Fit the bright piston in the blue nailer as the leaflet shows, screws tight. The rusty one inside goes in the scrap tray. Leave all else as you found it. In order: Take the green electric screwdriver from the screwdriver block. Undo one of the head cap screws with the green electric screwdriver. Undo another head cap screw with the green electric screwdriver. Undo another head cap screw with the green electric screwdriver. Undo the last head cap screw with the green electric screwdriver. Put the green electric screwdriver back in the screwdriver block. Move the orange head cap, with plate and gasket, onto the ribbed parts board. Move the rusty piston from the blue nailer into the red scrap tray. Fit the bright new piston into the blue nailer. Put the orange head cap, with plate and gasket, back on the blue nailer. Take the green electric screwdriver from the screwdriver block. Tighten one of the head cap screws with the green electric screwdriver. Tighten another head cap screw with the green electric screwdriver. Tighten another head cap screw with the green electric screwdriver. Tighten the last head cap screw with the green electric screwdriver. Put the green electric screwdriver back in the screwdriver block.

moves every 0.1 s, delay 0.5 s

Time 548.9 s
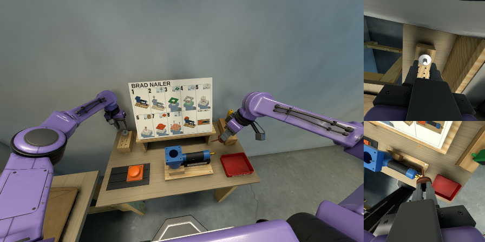C547 R551619334474596508572514567013e624563274 L405646374500600500599500513032e406570292

R546545481514484510500
R540539481513486509500
R532531483511488507500
R521521488507492505500
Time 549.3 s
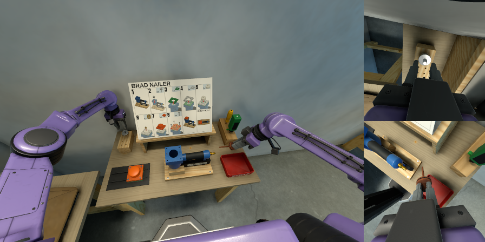C547 R569636332458589518556510582013e631585248 L405646374500600500599500513032e406570292

R511511493504495502500
L499500500
R501501499
hold
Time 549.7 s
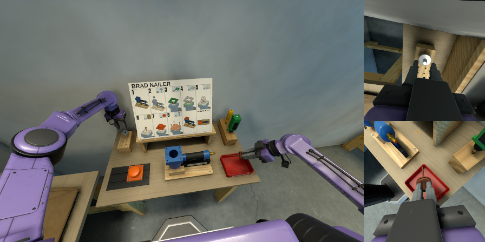C547 R582649326445581522541503591013e628595232 L405646374500600500599500513032e406570293

hold
hold
hold
R500508499500501501500 L502506498500500501500
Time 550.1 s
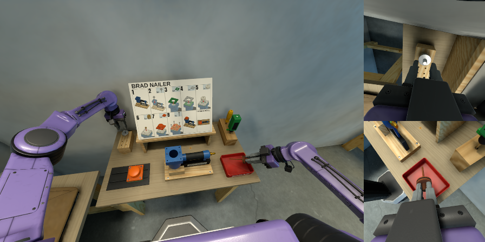C547 R585652324443579523537500593013e627597229 L405646374500600500599500513032e406570292

R501516497500502501500e497507496 L503512496
R501526497e497508497 L503519496
R501530497e497509499 L502521497500500501500
R500528499 L501521498
R500524500 L500519499
R500518500 L500514500
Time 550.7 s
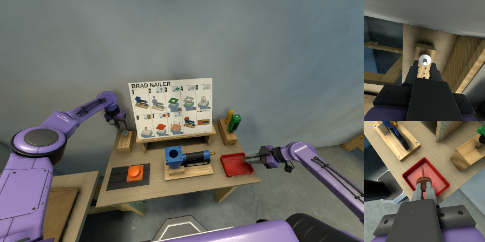C547 R585653324443579523538500593013e627597229 L406647374499600500599500513032e406570292

R500515500
R500510499
R500506499500501499500
hold
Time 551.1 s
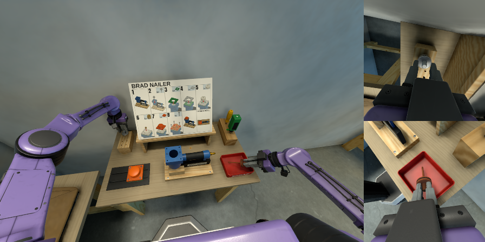C547 R585662323442578524539501592013e627599229 L406653373498600500599502513032e406572293

R500500500500500499519 L500500500500500500468
hold
hold
R500500500500500500500
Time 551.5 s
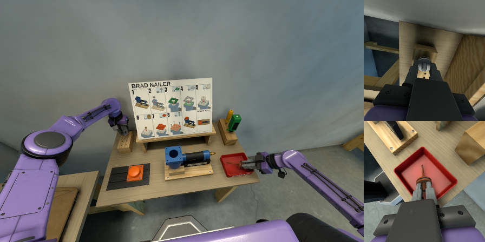C547 R585667323443578524539500592013e626600230 L406656373498600500599502513032e407574293

R500498500
R501489499
R503477499 L500498500
R505461499500499499500e500495492 L500489499
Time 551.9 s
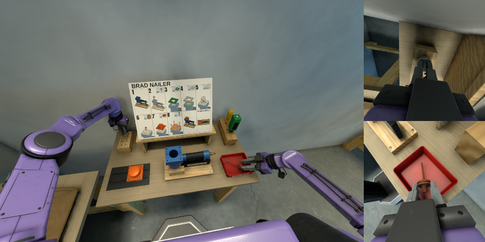C547 R586667323443579524539500592032e627600230 L406656373498600500599502513013e407574293

R506448503500498497500 L500477499
R504441511499495493500 L500463499
R500440522498492488500 L501453499
R496442531497490485500 L503449495e488471489
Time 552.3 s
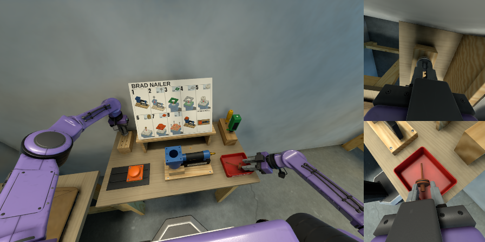C547 R586666323443579524539500592032e627600230 L406656373498600500599502513013e407574293

R493443537497489483500 L505449489
R492445540497488482500 L509450476
R490447543497488482540 L515450465
R489451546497488482540 L523452456
